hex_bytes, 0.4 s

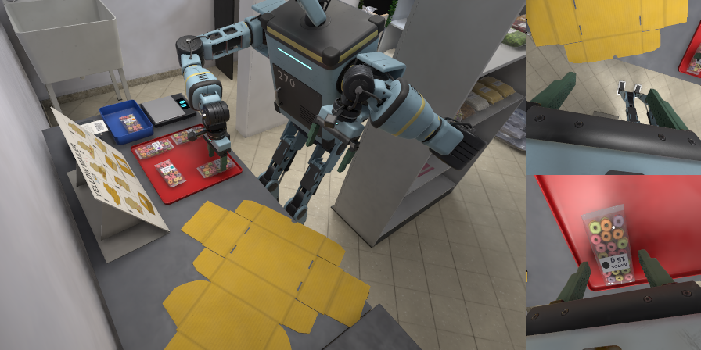R -96 828 856, 1 100 -1, -58 1 81, 75. L 220 577 646, -17 98 -12, -63 -1 78, 110. Base. Camera 1734, 6 72 69, 100 -9 0

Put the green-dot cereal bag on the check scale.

811B016457FF8087E251E800800800800800800000800800800
